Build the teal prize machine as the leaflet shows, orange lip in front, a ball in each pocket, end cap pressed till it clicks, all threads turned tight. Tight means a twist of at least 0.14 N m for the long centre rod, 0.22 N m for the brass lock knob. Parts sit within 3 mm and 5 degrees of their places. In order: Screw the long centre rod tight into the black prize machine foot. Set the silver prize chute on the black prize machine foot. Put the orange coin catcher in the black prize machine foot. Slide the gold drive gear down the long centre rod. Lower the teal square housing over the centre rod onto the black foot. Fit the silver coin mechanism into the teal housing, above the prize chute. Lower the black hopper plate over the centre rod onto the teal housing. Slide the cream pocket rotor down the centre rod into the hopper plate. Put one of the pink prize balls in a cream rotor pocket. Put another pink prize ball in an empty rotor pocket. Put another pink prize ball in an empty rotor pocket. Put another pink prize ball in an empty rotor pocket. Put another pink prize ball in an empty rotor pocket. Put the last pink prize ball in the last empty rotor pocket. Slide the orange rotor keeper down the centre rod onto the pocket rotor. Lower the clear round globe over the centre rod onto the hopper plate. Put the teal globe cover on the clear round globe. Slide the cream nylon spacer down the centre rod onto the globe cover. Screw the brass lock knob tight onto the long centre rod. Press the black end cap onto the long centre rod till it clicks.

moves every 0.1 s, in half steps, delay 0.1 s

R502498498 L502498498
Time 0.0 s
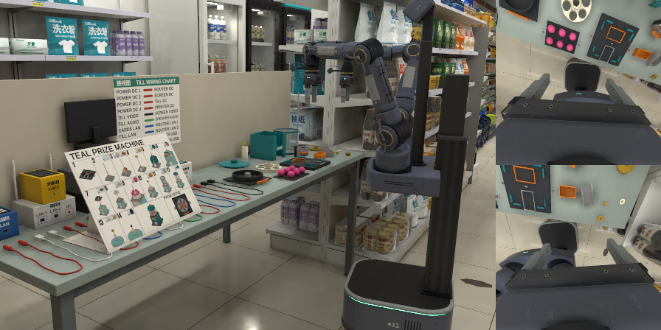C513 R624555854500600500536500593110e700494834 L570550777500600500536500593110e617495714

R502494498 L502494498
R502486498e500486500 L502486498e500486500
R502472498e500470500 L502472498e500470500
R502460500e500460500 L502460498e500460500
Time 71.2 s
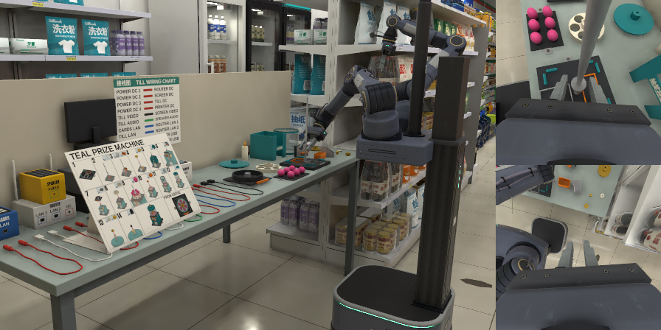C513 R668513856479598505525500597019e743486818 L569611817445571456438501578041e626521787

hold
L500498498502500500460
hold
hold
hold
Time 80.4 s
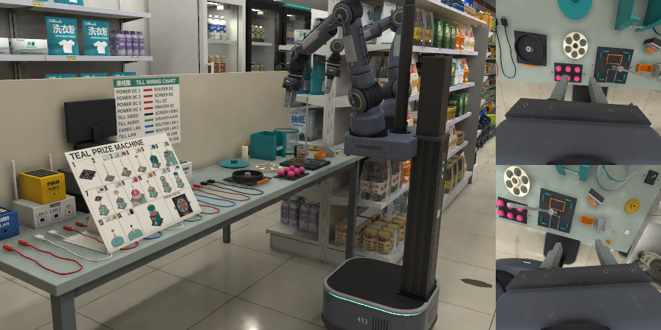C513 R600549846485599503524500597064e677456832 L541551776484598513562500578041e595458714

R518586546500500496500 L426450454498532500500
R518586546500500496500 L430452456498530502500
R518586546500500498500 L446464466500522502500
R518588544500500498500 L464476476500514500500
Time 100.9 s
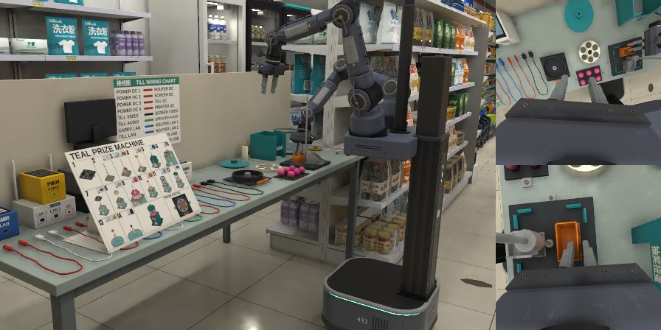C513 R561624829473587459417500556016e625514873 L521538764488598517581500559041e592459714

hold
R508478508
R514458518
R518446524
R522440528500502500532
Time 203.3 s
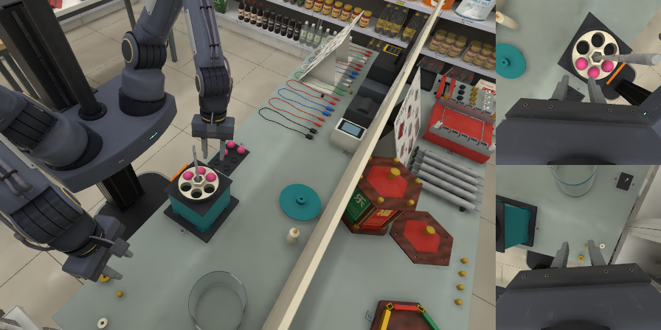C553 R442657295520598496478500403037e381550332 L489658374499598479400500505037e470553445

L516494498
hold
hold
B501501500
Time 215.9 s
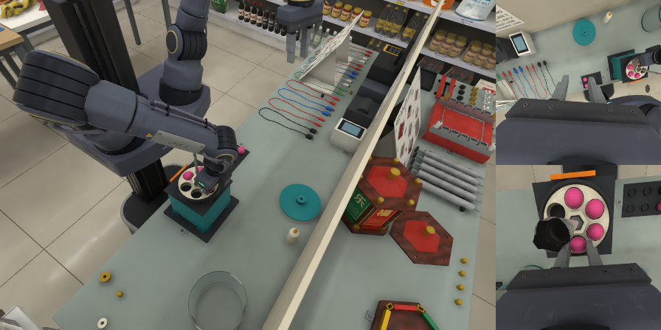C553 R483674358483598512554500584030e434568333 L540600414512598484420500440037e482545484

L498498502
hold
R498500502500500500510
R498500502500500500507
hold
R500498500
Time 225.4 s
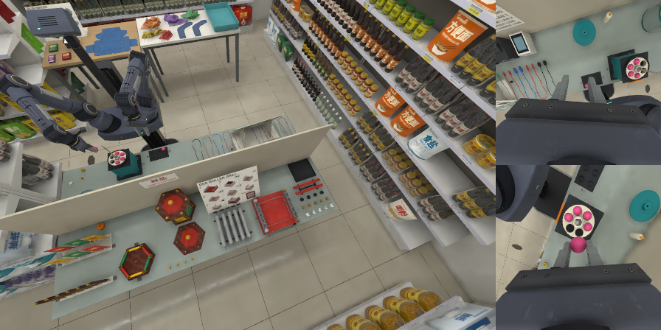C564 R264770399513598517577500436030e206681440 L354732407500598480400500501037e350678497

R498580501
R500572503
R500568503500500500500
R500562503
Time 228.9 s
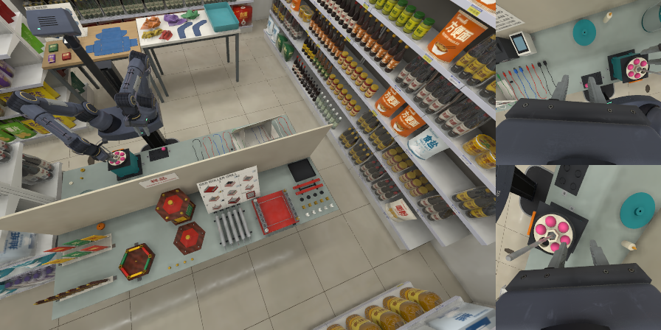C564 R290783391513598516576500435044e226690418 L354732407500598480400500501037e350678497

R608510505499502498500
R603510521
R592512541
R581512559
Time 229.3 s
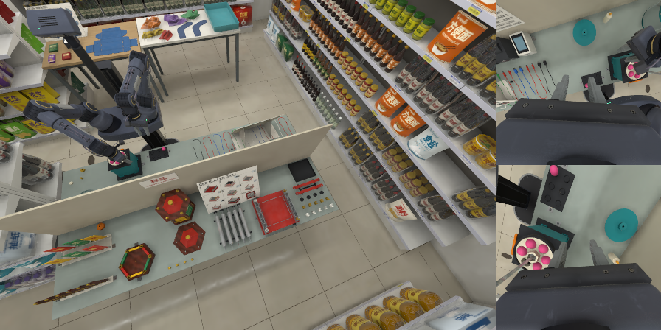C564 R313786393514598516575500434044e242695414 L354732407500598480400500501037e350678498

R565510579499502498500
R552510594
R535510601
R523510605
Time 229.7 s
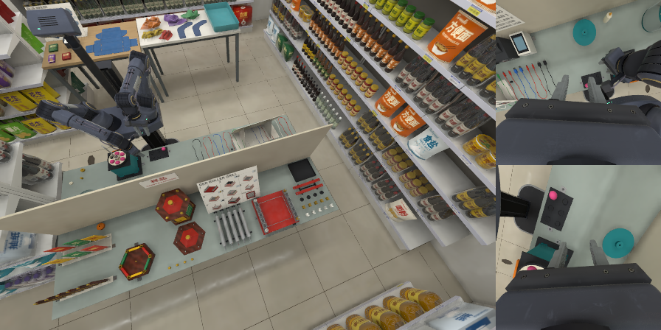C564 R327788411514598515575500433044e251694419 L354732407500598480400500501037e350678498

R516514605
R513520605500502500500
R512530601
R512544593
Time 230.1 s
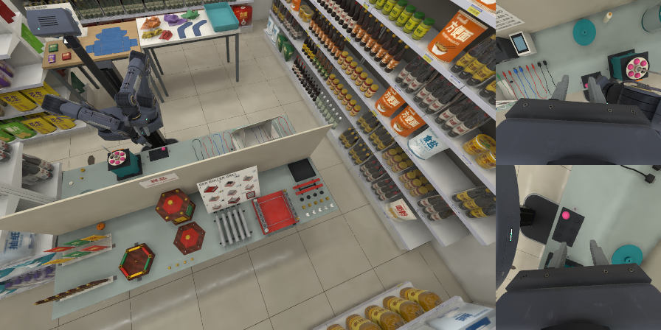C564 R330792433514598515574500433044e258691427 L354732407500598480400500501037e350678497

R509562576
R505578554
R502592533502502499500
R500600517
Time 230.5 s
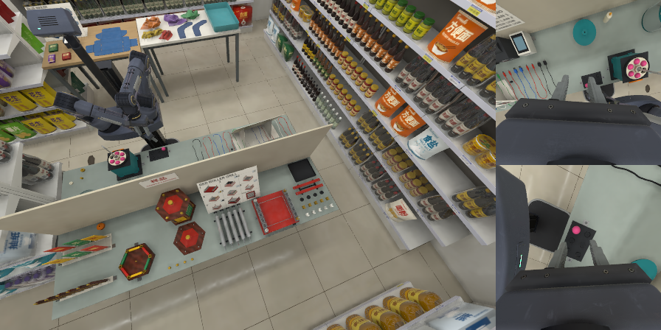C564 R333807448514598515574500433044e271697430 L355732407500598480400500501037e350678497

R498600507
R497594502
R498570501
R497548500
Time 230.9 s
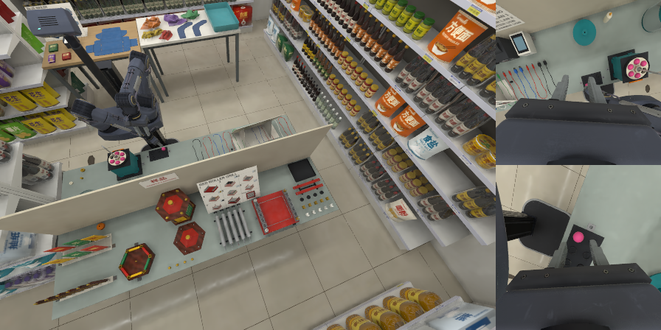C564 R333829449514598515573500432044e282708429 L355732407500598480400500501037e350678497

R498522501
hold
hold
hold
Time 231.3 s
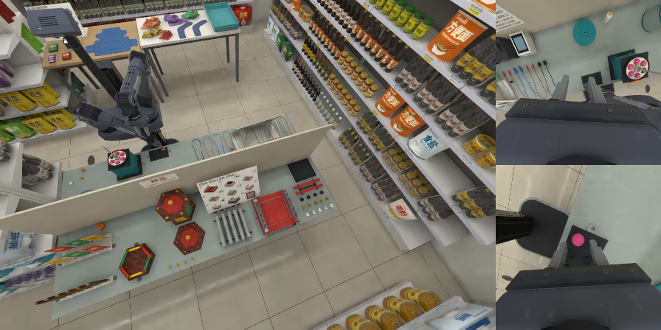C564 R333833449514598515573500432044e284710429 L355732407500598479400500501037e350678497

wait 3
R496516501
R493536500500502500500
R496546501
R498546501
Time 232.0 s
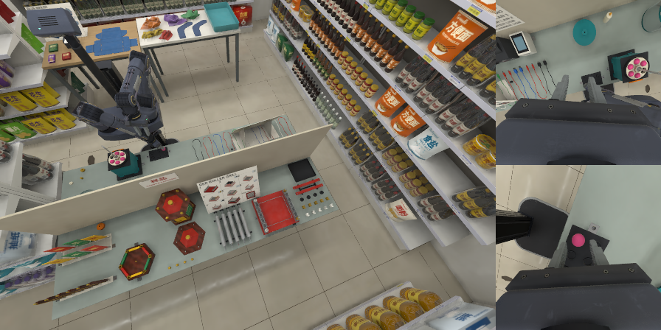C564 R332838449514598515573500432044e287714428 L355732407500598480400500501037e350678497

R497540500
R496528501
R497514502
R498504501
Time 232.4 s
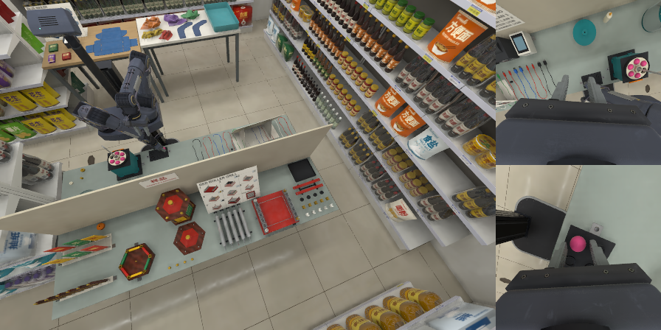C564 R332846449514598515573500432044e290719428 L355732407500598480400500501037e350678497

hold
R498498501500500500460
R498498501500500500460
R498498501500500500460
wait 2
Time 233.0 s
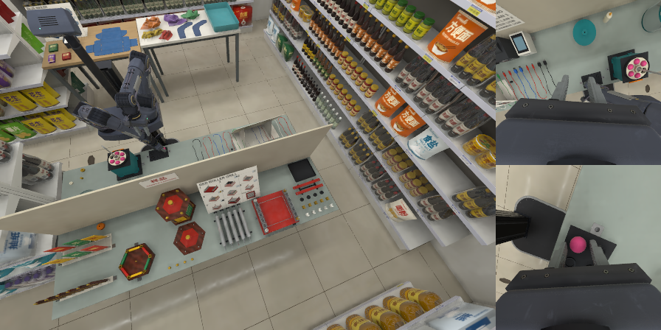C564 R332846449514598515573500432039e290719428 L355732407500598479400500501037e350678497

R498498501500500500468
hold
hold
R496500501
hold
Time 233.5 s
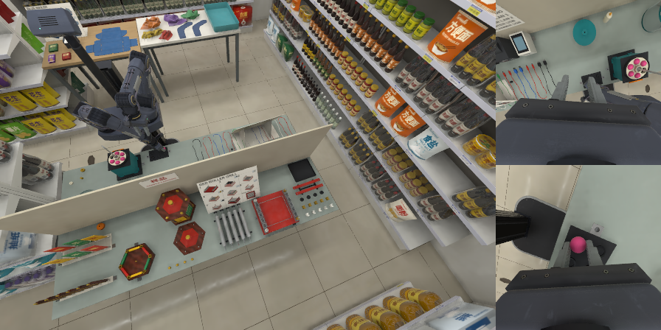C564 R332846449514598515573500432030e290719428 L355732407500598479400500501037e350678497

hold
R498498501
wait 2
R498476501
R498450501
R498432501499502498500
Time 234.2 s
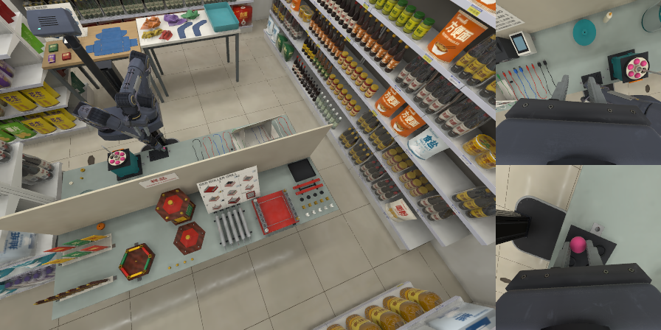C564 R332843449514598515573500431030e288715428 L355733407500598480400500501037e350678497

R494426499500506500500
R477418489500514500500
R459414478500520500500e433428507
R446414470500522500500e420428507
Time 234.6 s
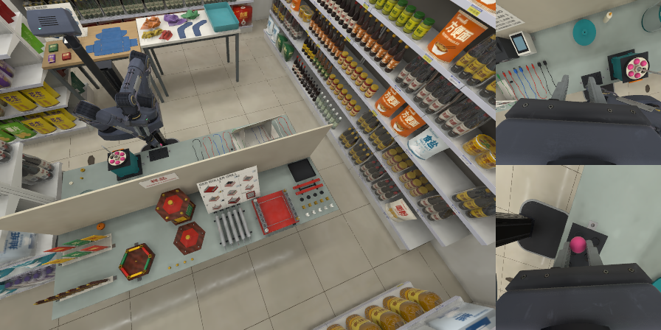C564 R329826447516598514567499426030e276701430 L355732407500598480400500501037e350678497

R437416469501522502500
R432414465500524500500
R431414464500526500500
R433416463501524502500
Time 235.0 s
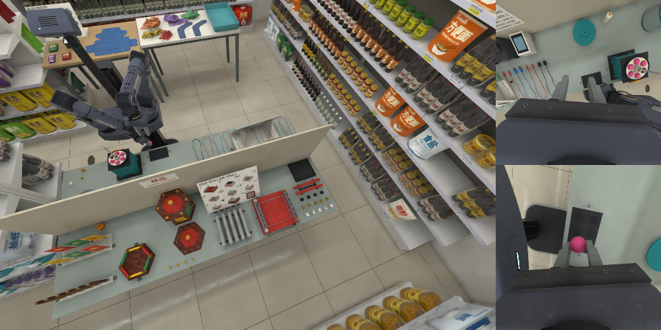C564 R316808440518598511553499415030e254687432 L355732407500598480400500501037e350678497

R434418464501524502500
R432418465498524501500
R432418465498524501500
R434418464501524502500
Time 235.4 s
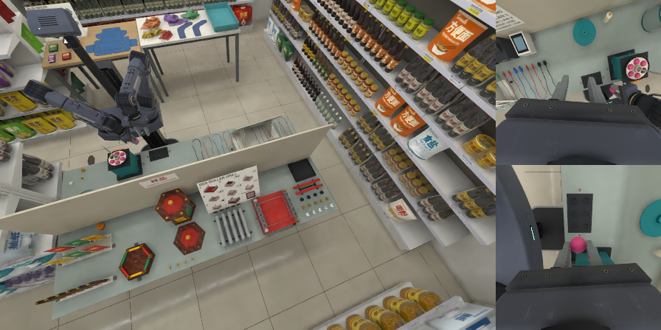C564 R302790432520598507537499407030e231678439 L354732407500598480400500501037e350678497

R432416461501524502500
R430418462500524500500
R430420462498524501500
R429418461498524501500
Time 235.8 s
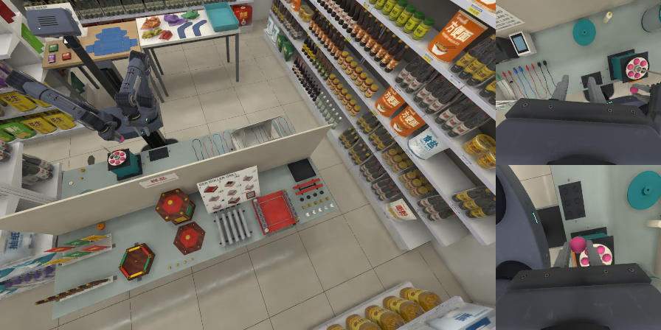C564 R287772424521598504520500402030e210676451 L354732407500598480400500501037e350678497

R432420461501524502500
R429422461501526502500
R429426461498524501500
R430442462498522501500
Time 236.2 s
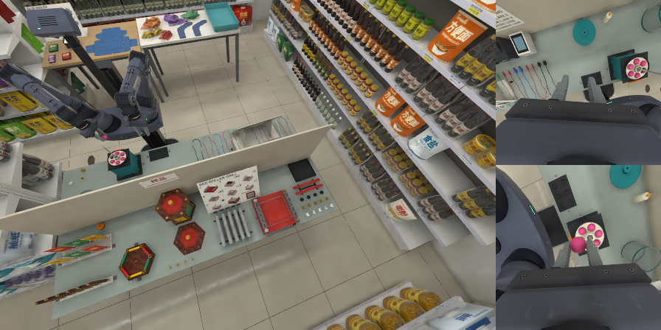C564 R272755415521598500501500400030e198678463 L354732407500598480400500501037e350678497

R441466467501518502500
R459508475500516500500
R478548487498516501500
R489578496498512501500
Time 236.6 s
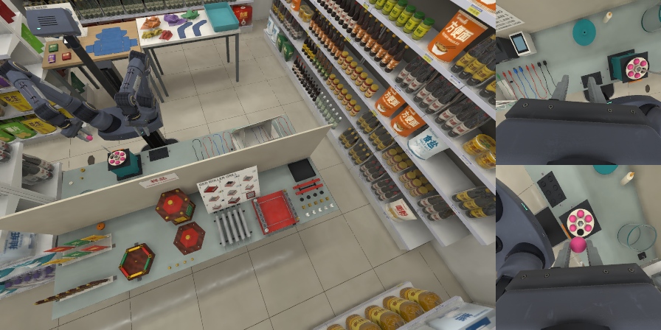C564 R261752409521598497488500401030e196679466 L354732407500598480400500501037e350678497

R496594501500508500500
R500594503500504500500
R500590503
R498582501
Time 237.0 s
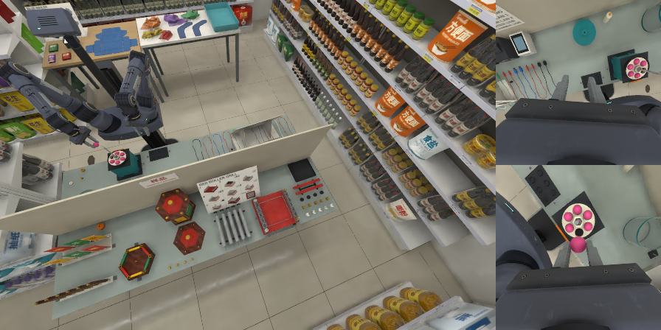C564 R260772409520598497483500402030e201678459 L354732407500598480400500501037e350678497

R498574501
R500566503
R500562503
R500554503
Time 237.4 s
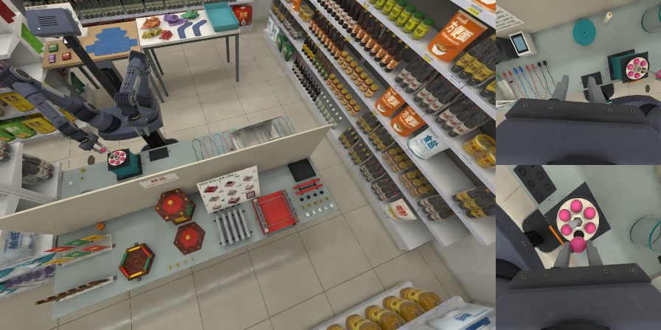C564 R260788409520598496483500402030e207678449 L354732407500598479400500501037e350678497

R500550503
R498544501
R498540501
R500536503
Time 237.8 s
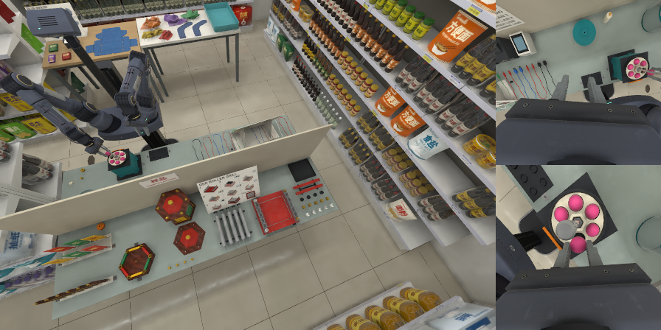C564 R260799409520598496483500402030e213679441 L354732407500598479400500501037e350678497

R500532503
R498528501
R498522501
R498512501
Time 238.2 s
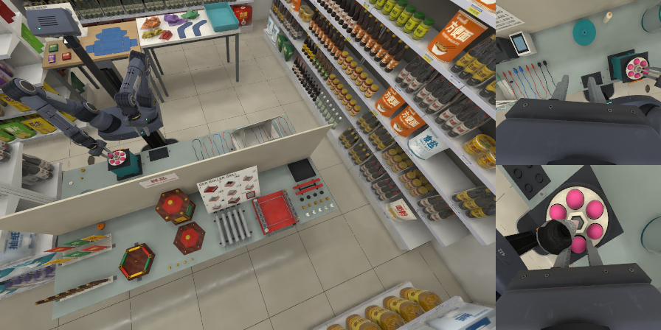C564 R260806409520598496483500402030e217681435 L354732407500598480400500501037e350678497

hold
hold
R500498503500500500510
R500500503500500500507
hold
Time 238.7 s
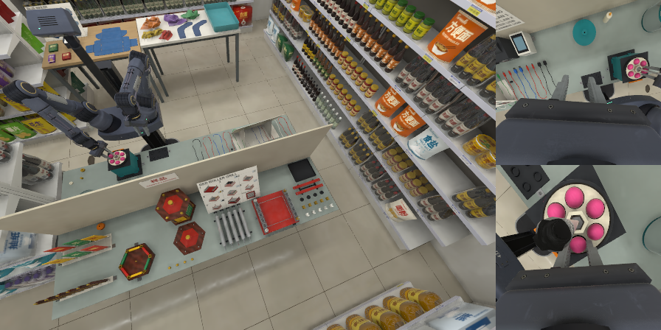C564 R260807409520598496483500402030e218681434 L354732407500598480400500501037e350678497

hold
hold
hold
hold
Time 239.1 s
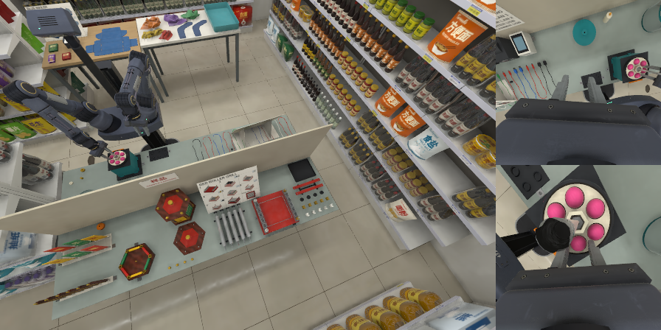C564 R260807409520598496483500402037e218681434 L354732407500598480400500501037e350678497

hold
R494478502 L494508519497486500500
R490456503 L488518538496470498500
R484444505499494498500 L483524557494454499500
R474444505500486500500 L480532567492444499500
